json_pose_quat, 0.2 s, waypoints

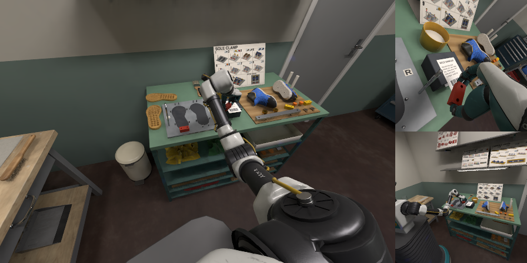R 541 -499 139, 1 -6 -100, 33 -94 6, 47, tips 15 16 124, 23 77 125, 6 77 125, -10 43 56, -22 41 51. Base. Head -30 45. Camera 79 -40 601, 59 -35 -73, -50 -87 2
{"arm": {"position": [0.541, -0.499, 0.139], "rotation": [0.032, 0.985, 0.169, -0.001], "gripper": 0.047, "thumb": [0.015, 0.016, 0.124], "index": [0.023, 0.077, 0.125], "middle": [0.006, 0.077, 0.125], "ring": [-0.010, 0.043, 0.056], "little": [-0.022, 0.041, 0.051]}, "base": [0.000, 0.000, 0.000], "head": [-0.524, 0.785]}

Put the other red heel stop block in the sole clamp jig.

{"arm": {"position": [0.541, -0.499, 0.138], "rotation": [0.031, 0.985, 0.169, -0.001], "gripper": 0.032, "thumb": [0.016, 0.038, 0.120], "index": [0.022, 0.066, 0.123], "middle": [0.006, 0.066, 0.122], "little": [-0.021, 0.041, 0.051]}, "base": [0.000, 0.012, 0.000], "head": [-0.522, 0.784]}
